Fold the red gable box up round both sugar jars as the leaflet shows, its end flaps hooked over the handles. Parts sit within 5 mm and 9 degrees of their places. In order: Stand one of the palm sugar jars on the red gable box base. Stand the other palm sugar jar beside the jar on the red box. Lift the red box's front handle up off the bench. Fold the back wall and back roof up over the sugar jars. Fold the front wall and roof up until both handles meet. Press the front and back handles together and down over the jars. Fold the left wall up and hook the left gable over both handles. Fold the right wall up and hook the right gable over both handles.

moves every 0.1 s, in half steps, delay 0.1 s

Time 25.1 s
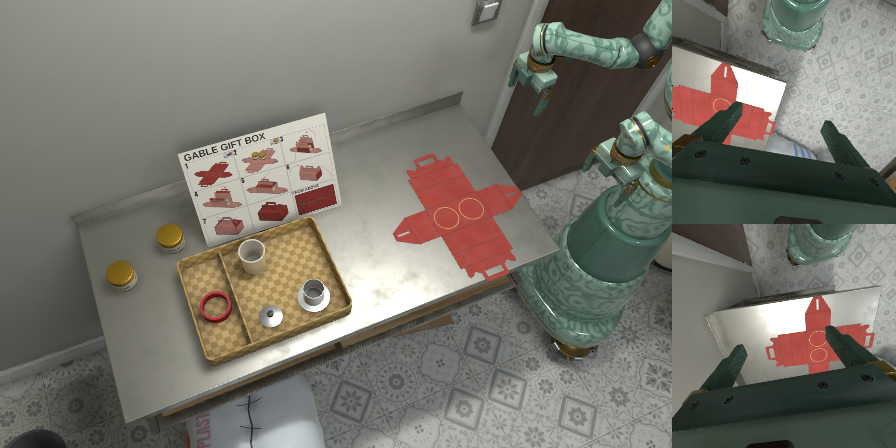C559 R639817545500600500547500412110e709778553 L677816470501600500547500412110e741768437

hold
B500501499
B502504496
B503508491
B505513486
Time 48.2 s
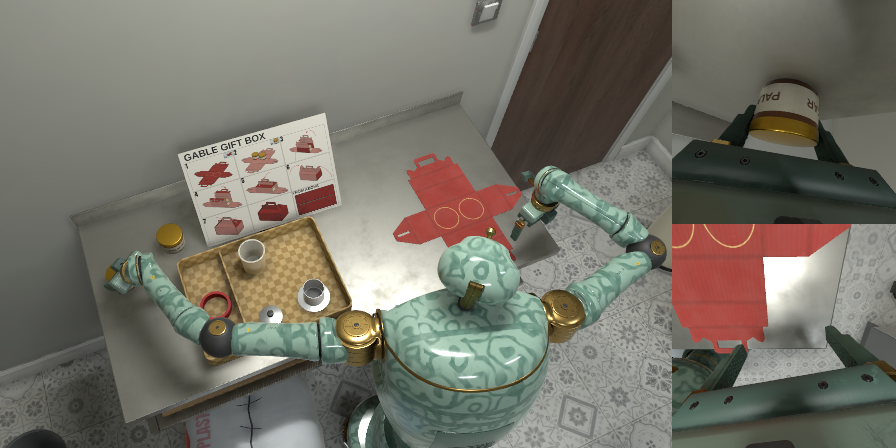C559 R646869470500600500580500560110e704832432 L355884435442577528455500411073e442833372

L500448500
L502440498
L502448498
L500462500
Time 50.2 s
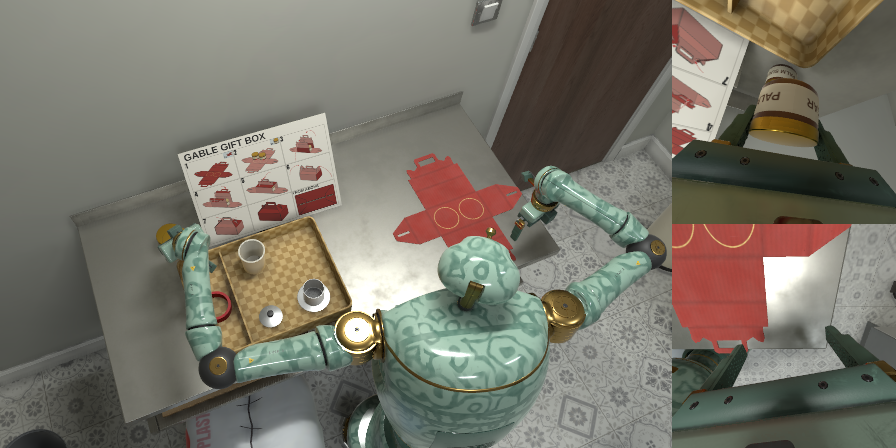C559 R646868470500600500580500560110e704832432 L403856449459576550423499437073e444830353

L615502529500522498500
L615500529500524498500
L617500529500524498500
L615500529500524498500
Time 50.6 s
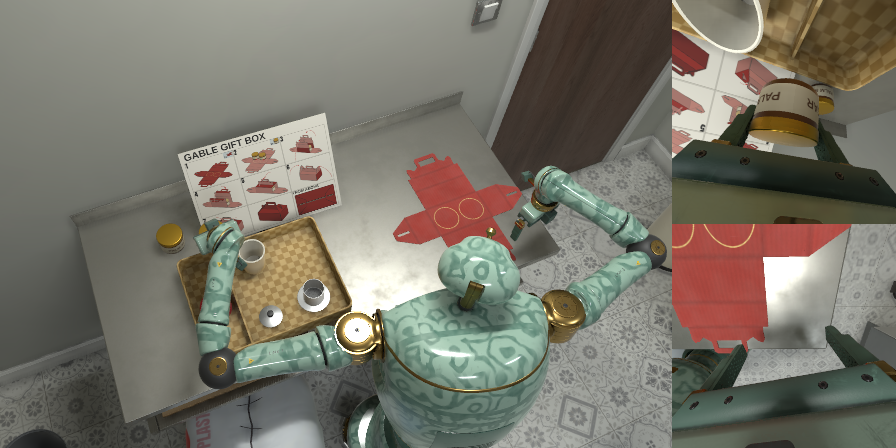C559 R646868470500600500580500560110e704832432 L427856455468576556413500450073e444830353

L615500529500524500500
L617502529500522500500
L617500529500522498500
L614500527498524498500
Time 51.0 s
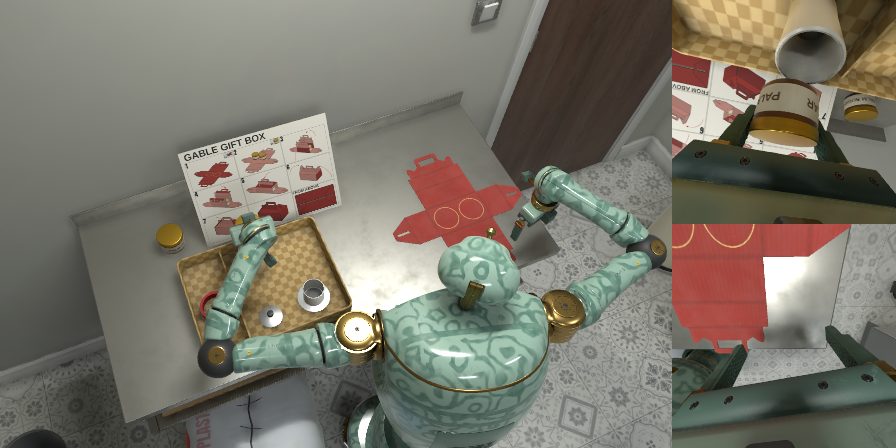C559 R646868470500600500580500560110e704832432 L451856462477576561406499465073e443829359

L612498527500524500500
L612500527500524500500
L612498527500522500500
L612498525500522498500e504496580
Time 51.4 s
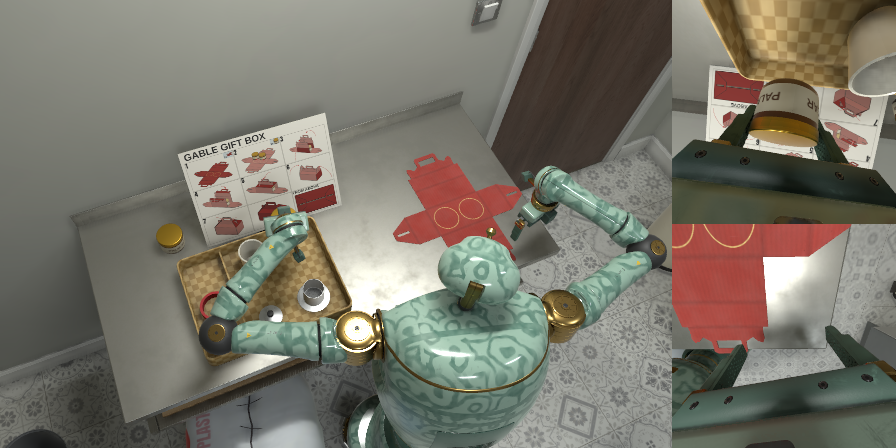C559 R646869470500600500580500560110e704832432 L475856468488577563402499481073e442830372

L614498527500522498500
L610498526500522500500
L612498525500524500500
L612498525500524500500
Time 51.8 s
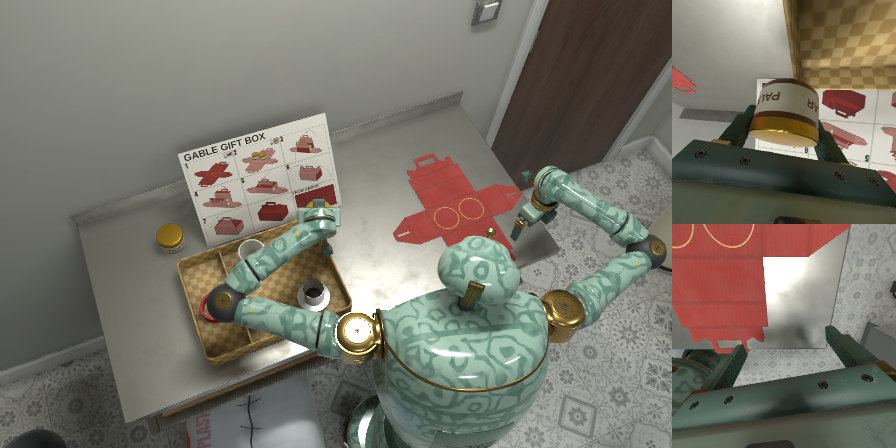C559 R646869470500600500580500560110e704832432 L499856474498577564400500498073e444829391

L610498526500522500500
L612498525502522500500
L612496525502522500500
L610496526500522498500e560490582
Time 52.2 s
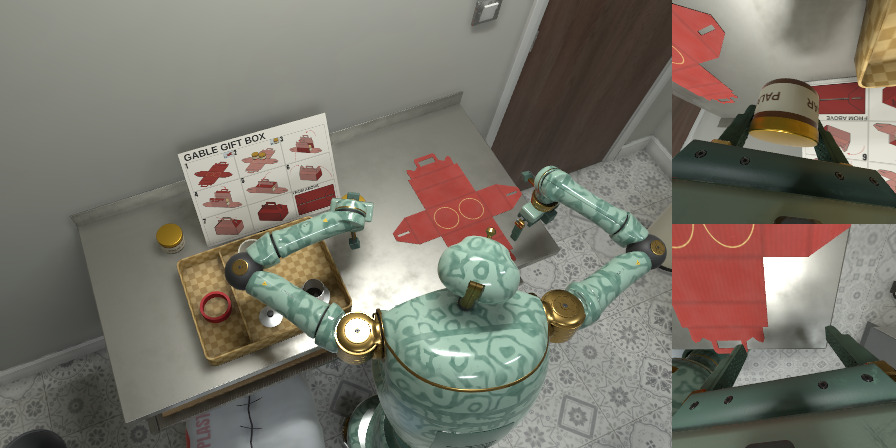C559 R646869470500600500580500560110e704832432 L523856480509577564401499514073e453828412

L612498525500524498500e564490575
L612498525502524500500
L612498525502522500500
L610498526500522498500
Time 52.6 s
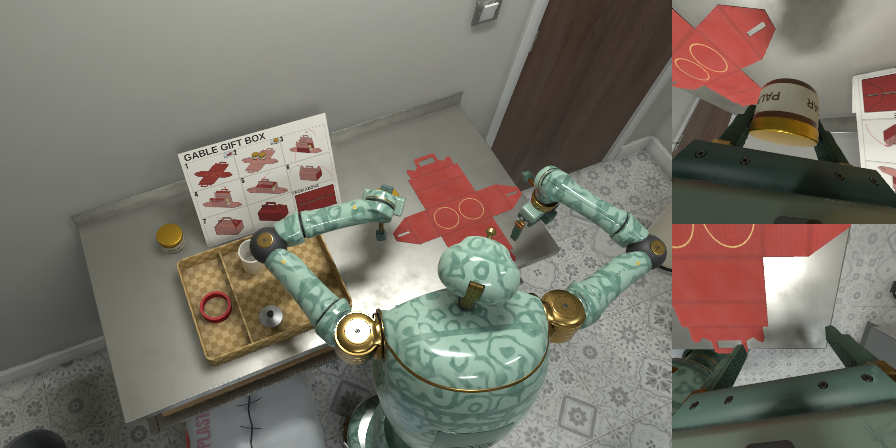C559 R646869470500600500580500560110e704832432 L547856486519577561405499530073e466826429

L612496525500524498500
L610496524502524500500
L610496524502522500500
L610498526500522500500
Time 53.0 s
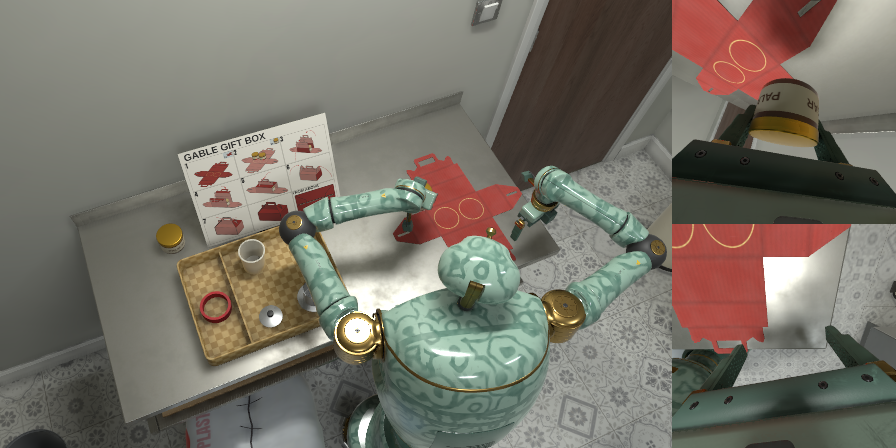C559 R646869470500600500580500560110e704832432 L571856491529577557411499546073e484827441

L610496526500522498500
L610496526502522498500
L608500526502522498500
L606506524502524498500
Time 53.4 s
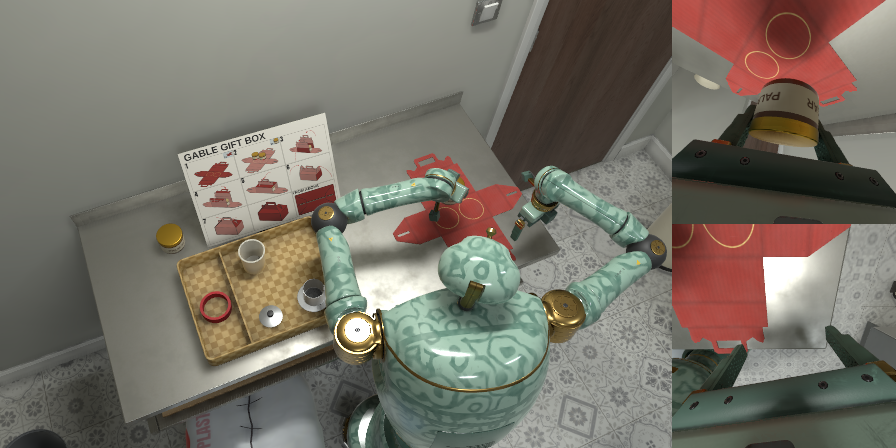C559 R646869470500600500580500560110e704832432 L595856497538577551420500560073e503828449

L592528521502524498500
L576554518502522500500
L549574512502518500500
L527580508502516498500
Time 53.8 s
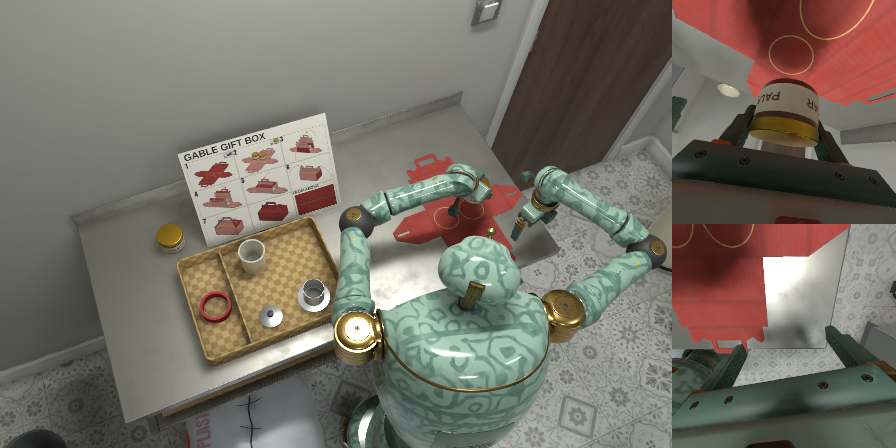C559 R646869470500600500580500560110e704832432 L614865501546577544431500572073e521834451

L510570505502512498500
L504554502500508500500
L500530500
hold
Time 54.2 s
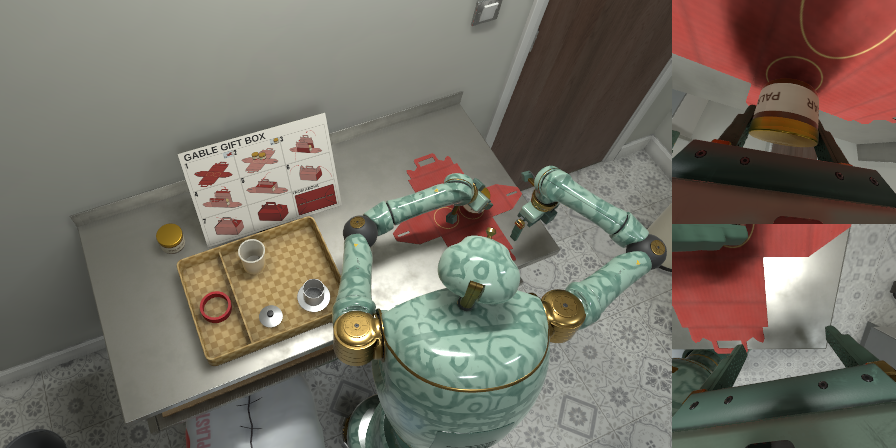C559 R646869470500600500580500560110e704832432 L617879502550577540437500578073e524844449

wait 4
L498498498
hold
L498498498
hold
hold
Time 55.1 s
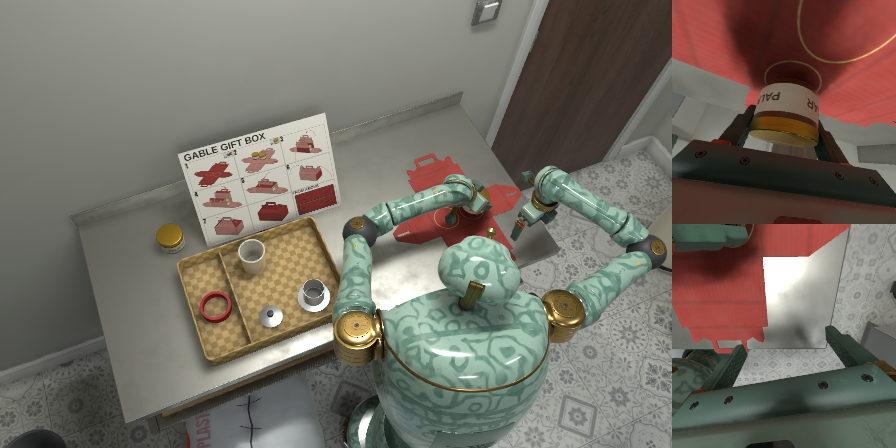C559 R646869470500600500580500560110e704832432 L617879502550577540437500578073e524845449

L500510500
L500524502
L498526500
L498520500500500500519
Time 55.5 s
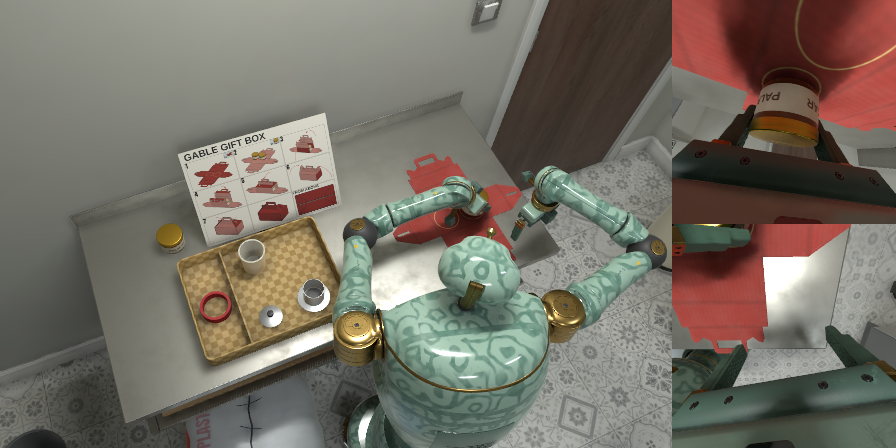C559 R646869470500600500580500560110e704832432 L617883502550577540437500578073e524847449

hold
L500502498
hold
L500494498
L496470496
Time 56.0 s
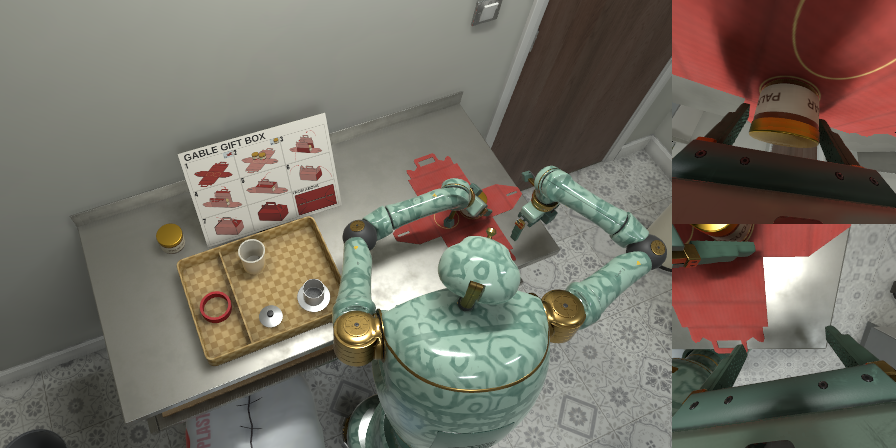C559 R646869470500600500580500560110e704832432 L617885502550577540437500578092e524848449

L489442491
L485414489
L483398487500498500500
L481390489498494500500
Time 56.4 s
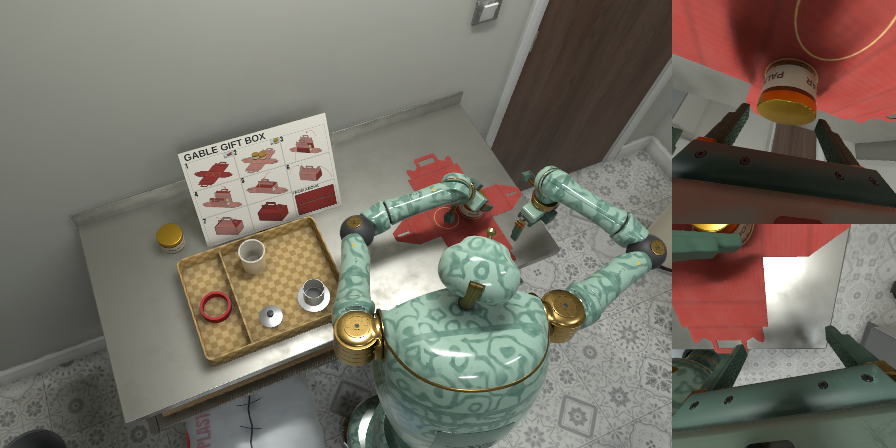C559 R646869470500600500580500560110e704832432 L615874501550577541437500577092e522842450

L473390492498488500500
L449406492496484500500
L425426488496482500500
L400458484496480500500
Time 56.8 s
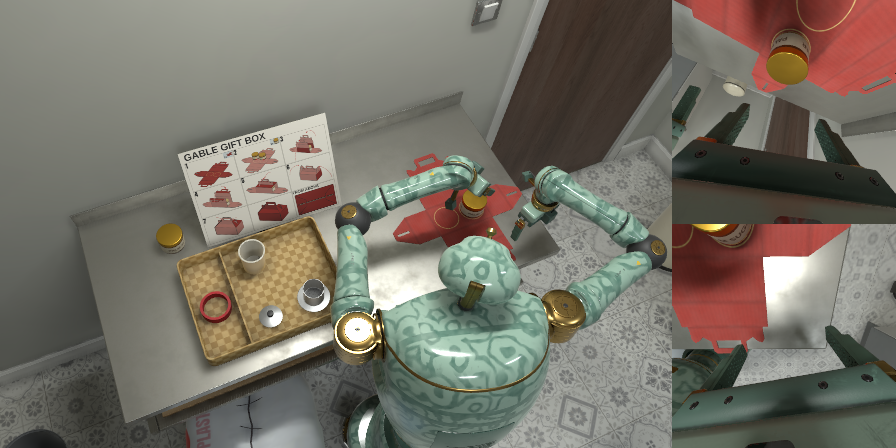C559 R647869470500600500580500560110e704832432 L608852499546577543431501572092e517829450

L388484482496480502500
L384498481494480502500
L384502481494480500500
L382502481494480500500
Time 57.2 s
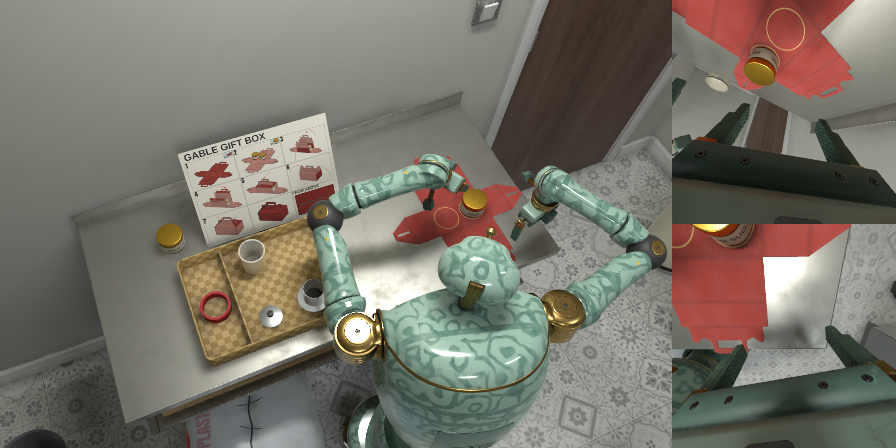C559 R646869470500600500580500560110e704832432 L586846495539579547421503561092e498824447

L382502481494480502500
L382502481494480502500
L382504481496482502500
L382504481496482500500
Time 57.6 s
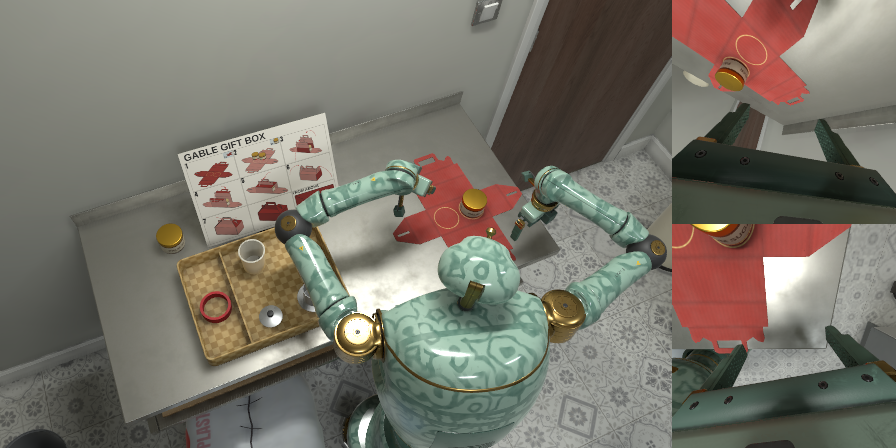C559 R646869470500600500580500560110e704832432 L561846492532580550413504549092e479822438

L382504481494480500500
L382502481494480502500
L384502479494480502500
L384502479494480500500
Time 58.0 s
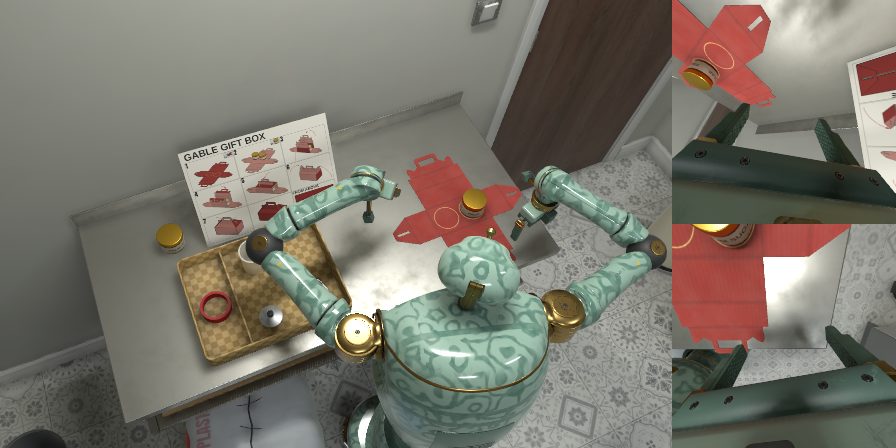C559 R646869470500600500580500560110e704832432 L536846488525582552407505536092e463823425

L382502481494480500500
L382502481494480502500
L384502481496480502500
L384502479496480502500
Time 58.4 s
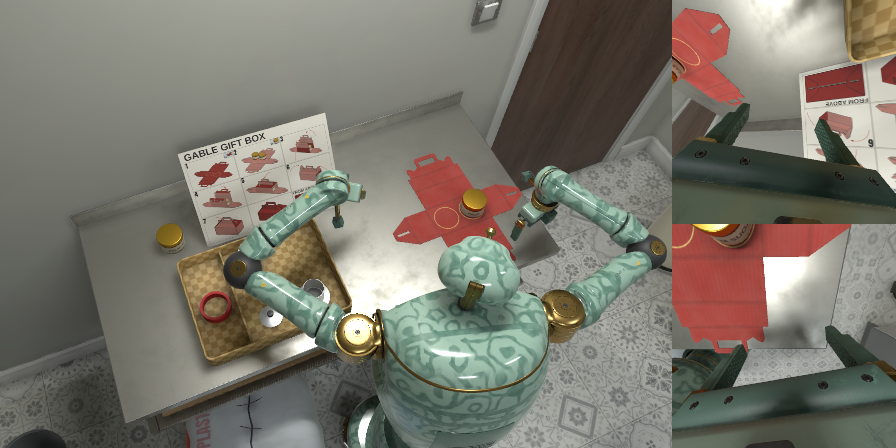C559 R646869470500600500580500560110e704832432 L511846483517584552403506522092e451824409

L384502479496480500500
L382500481496480500500
L386500481494480500500
L384500479494480502500
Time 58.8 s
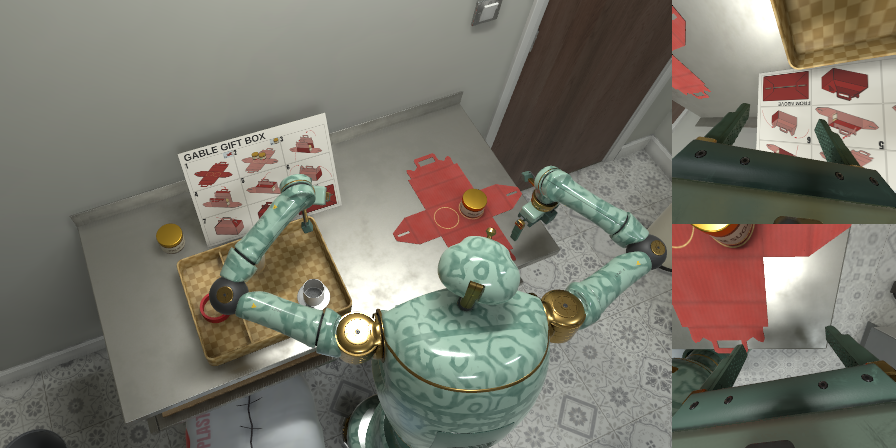C559 R646868470500600500580500560110e704832432 L487847479509585551400506508092e445826394

L384500479496480502500
L384500479496480502500
L384500479496480502500
L382500479496480500500
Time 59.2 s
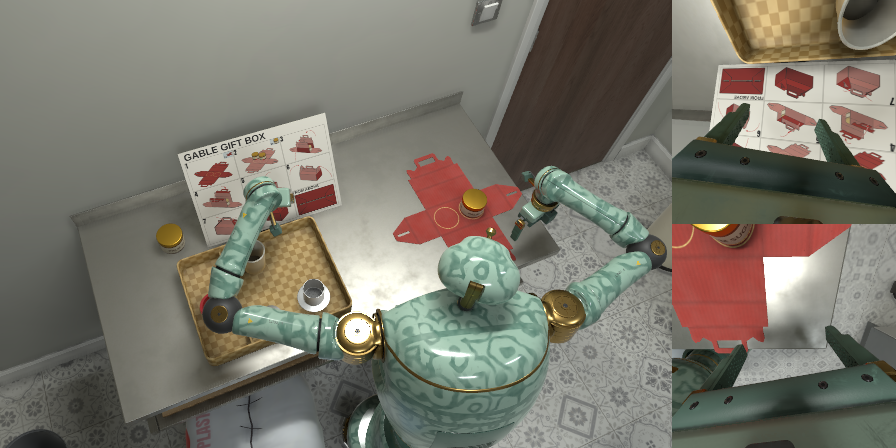C559 R646868470500600500580500560110e704832432 L462847475501587549400505494092e443828384

L386500481496480500500
L386498481496480502500
L384498479496480502500
L384500479496480502500
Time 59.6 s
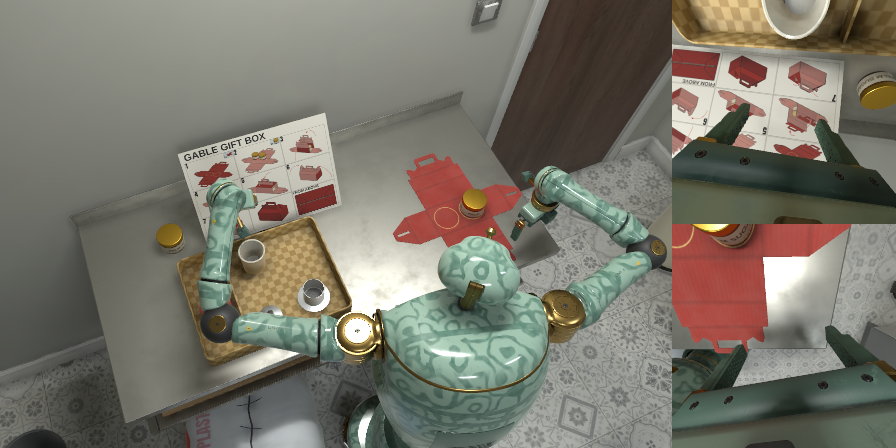C559 R646868470500600500580500560110e704832432 L437847470494589546402504479092e442828379

L384500479496480502500
L386500481496480502500
L388504482496480502504
L396524482496480502500e502494524
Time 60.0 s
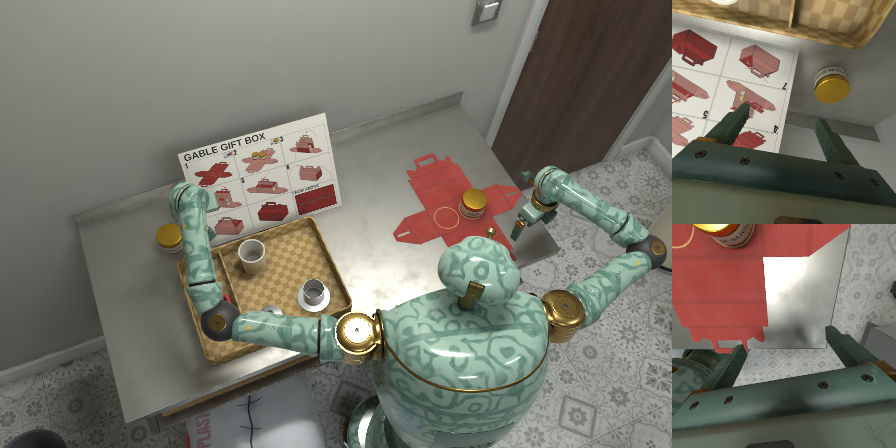C559 R646868470500600500580500560110e704832432 L412847465488590542406503465092e442828381

L411546485496480502508e503498516
L435566489498482504500
L461580495498486502500
L480574498498488502500
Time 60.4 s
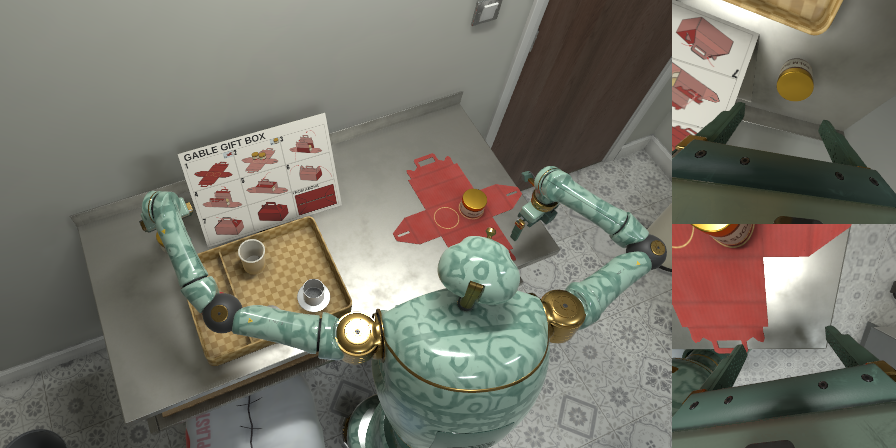C559 R646869470500600500580500560110e704832432 L393857462482591537412502453104e443828384

L492554499
L498528500500496502500
hold
hold
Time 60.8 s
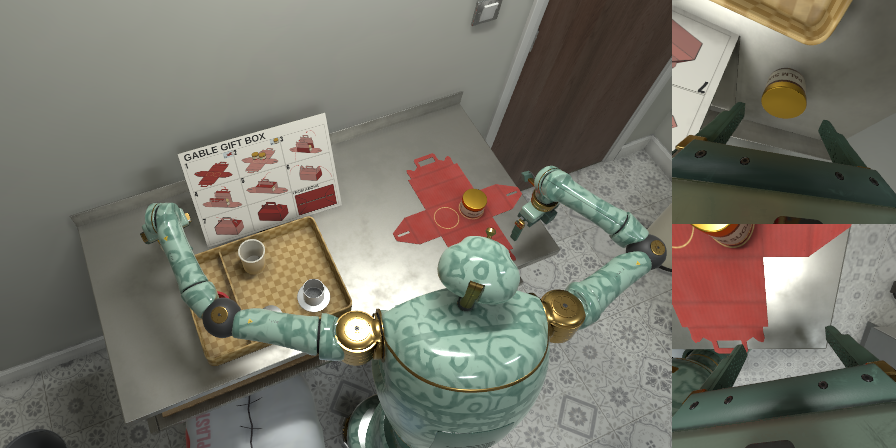C559 R646868470500600500580500560110e704832432 L390869461479591535415500448104e442831383

hold
hold
hold
L502500500
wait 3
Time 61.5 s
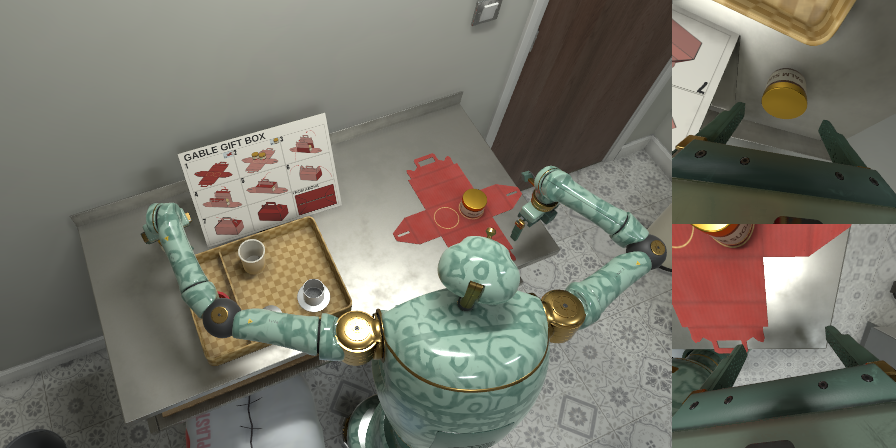C559 R646869470500600500580500560110e704832432 L391869462478591535415500447104e442831383

L496520504
L493544513
L491562519
L491564519
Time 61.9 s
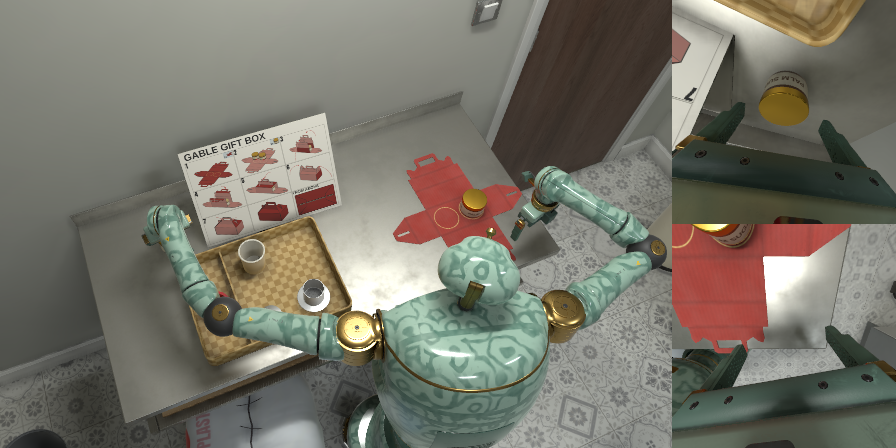C559 R646868470500600500580500560110e704832432 L390875463479591535415500447104e443832384

L491554515
L493538511
L496520504
L498506502
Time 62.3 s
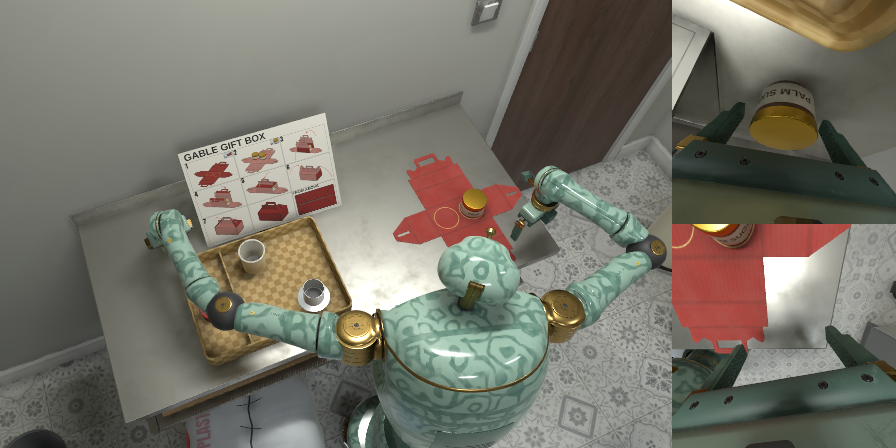C559 R646869470500600500580500560110e704832432 L388886466479591535415500447104e444835389

hold
L500498500500500500460
L502498498500500500460
L502498498500500500467
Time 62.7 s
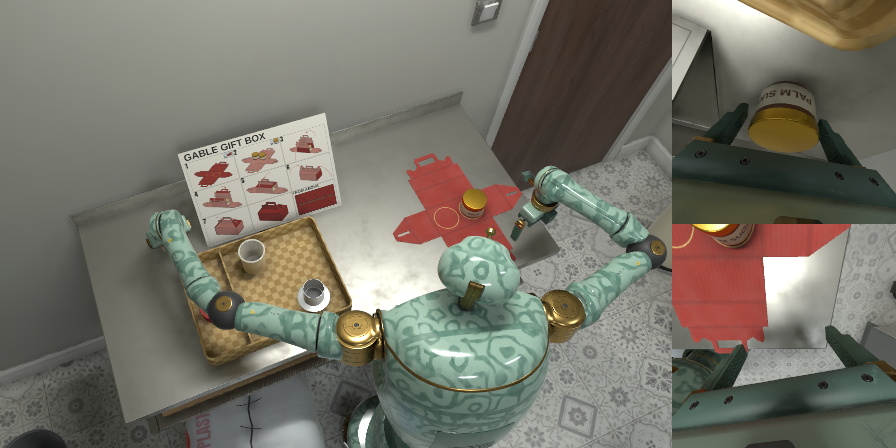C559 R646868470500600500580500560110e704832432 L388886467479591535415500448080e444836390

hold
L500496500
L500480500
L500462500
L500446498
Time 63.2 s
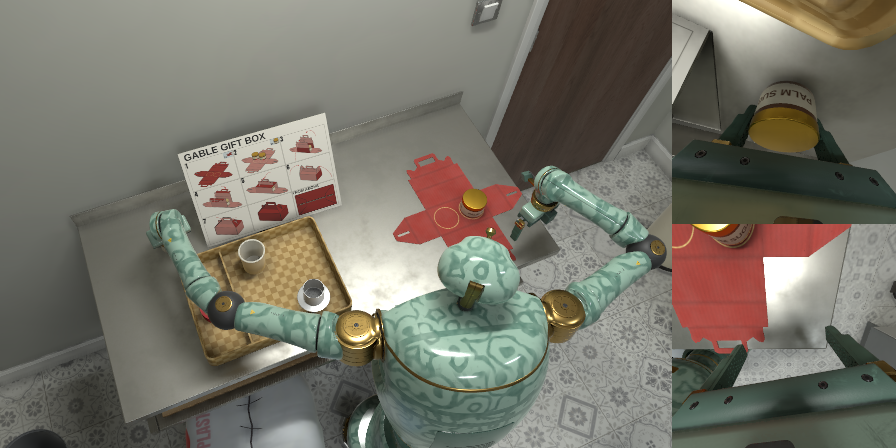C559 R646869470500600500580500560110e704832432 L388885467479591535415500448073e444835390

L500440498
L500448498
L502462498
L502480500
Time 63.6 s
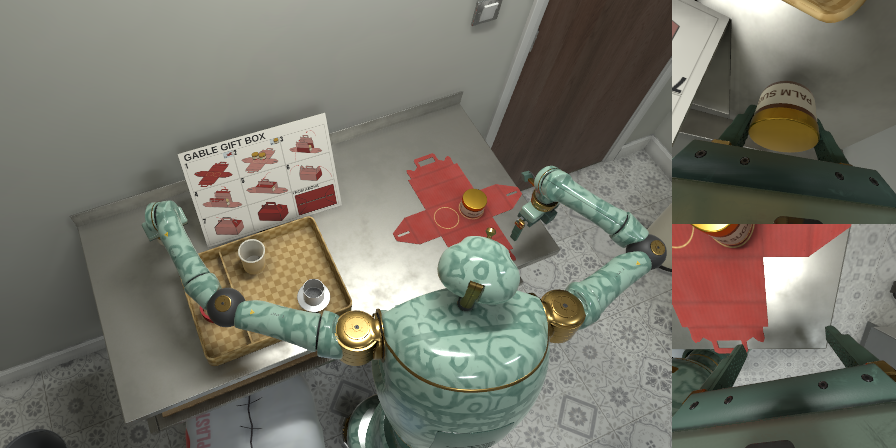C559 R646868470500600500580500560110e704832432 L388874466479591535415500448073e444832391

L500492500
hold
hold
L510470497500506500500
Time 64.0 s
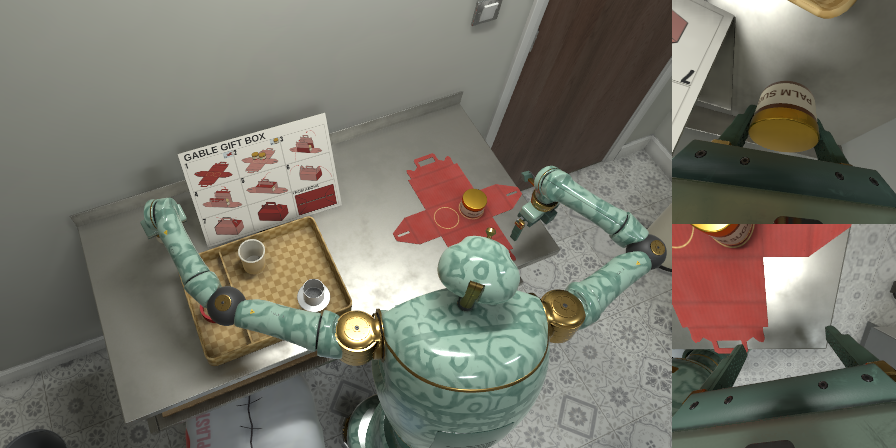C559 R646869470500600500580500560110e704832432 L388872467479591535415500447073e444832391

L524444494500510500500
L549430482500518500500
L572436468500524500500
R500498498 L589456457500526500500
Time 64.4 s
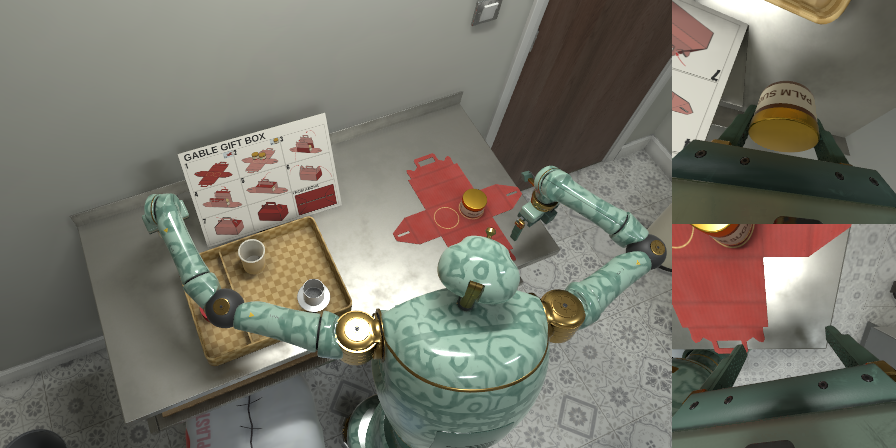C559 R646869470500600499580500560110e704832432 L393863465481591536411500454073e443830387

L600480450500528498500
L608496450498530496500
R496500498 L611500451498530496500
R475500492 L611500457500530498500
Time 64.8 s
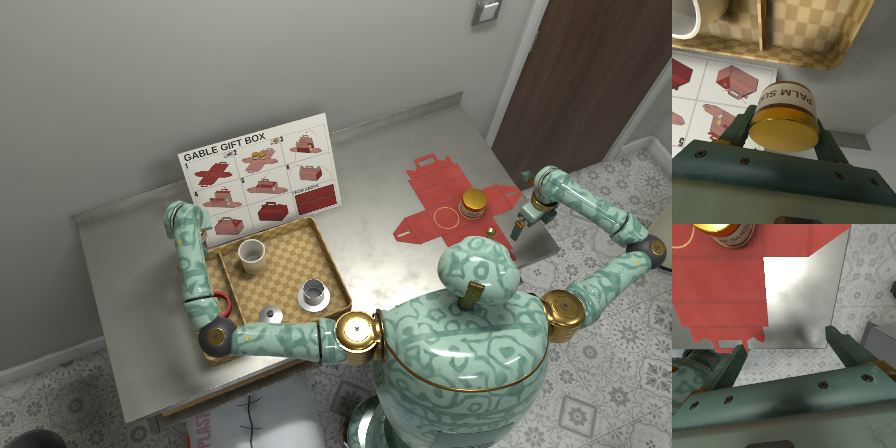C559 R646868470500600499580500560110e704832432 L413857456488591540404499473073e442829369

R449500486 L611500461500530498500e506504445
R422502480502500500500 L614500469498530498500
R406502475502500500496 L619500477498530498500
R400502474 L619500485498532498500
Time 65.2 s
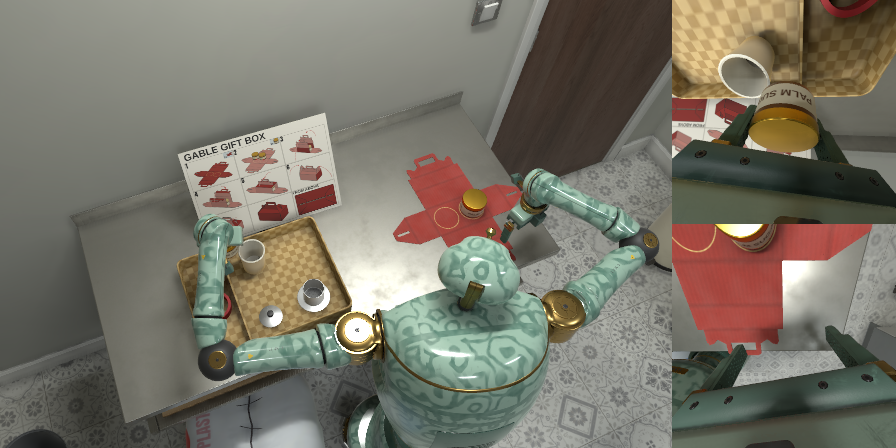C559 R636869468501600500580500560110e699832439 L437857448497591541400499494073e443830357

R400502474500500502500 L618500493500532498500
R400502474 L617500505500530498500
R398502472 L620500517500530498500
R398504472 L617498529500530498500
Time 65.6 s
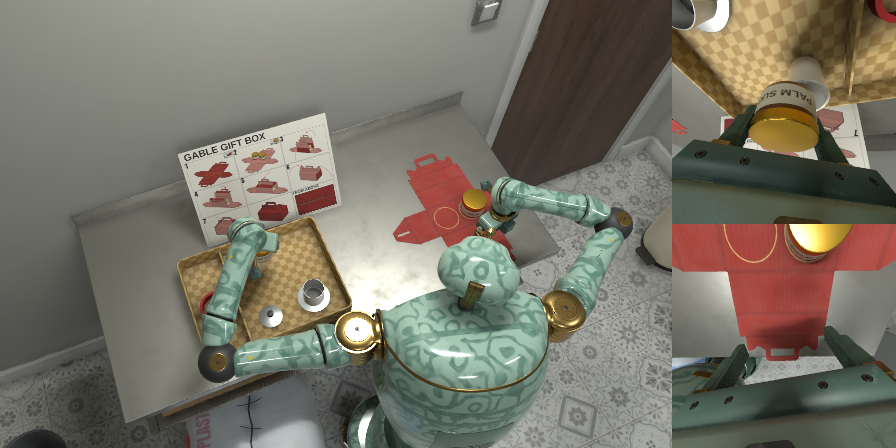C559 R615869462500600500580500560106e684830452 L461857447506591540401499516073e443829357

R398502474500500502494 L613498539500530498500
R400502474 L608498544500528500500e496496599
R400502474 L608500544500528500500e506494602
R402502473502500502500 L603502540500528498500e511492595
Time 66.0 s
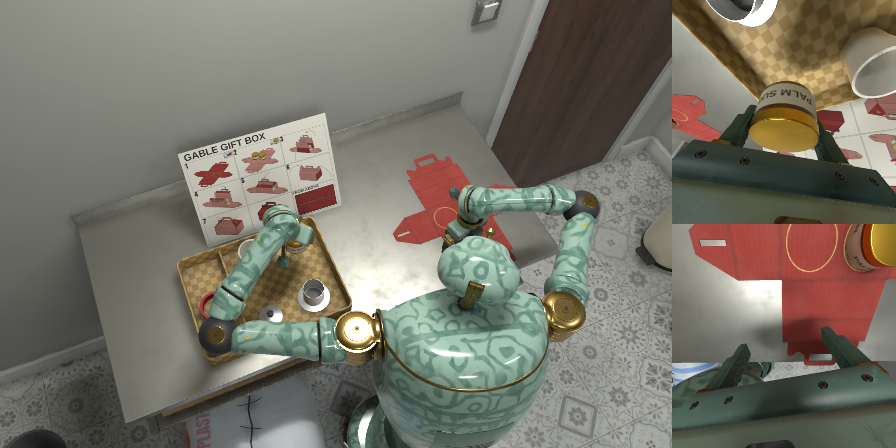C559 R593870456500600500580500560100e664827462 L485857455514591538407500536073e442829375

R410504477 L595508535500528498500
R426502480 L574512524502524498500
R449500484 L551516512502520500500
R471498492 L526510504
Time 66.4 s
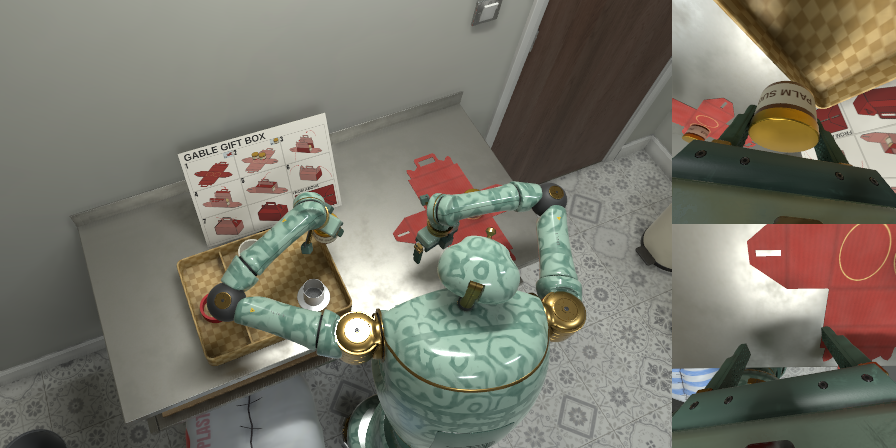C559 R574871451501600500580499560100e644825466 L504859463522591534416500554073e445828393

L510502499500504500500
hold
hold
hold
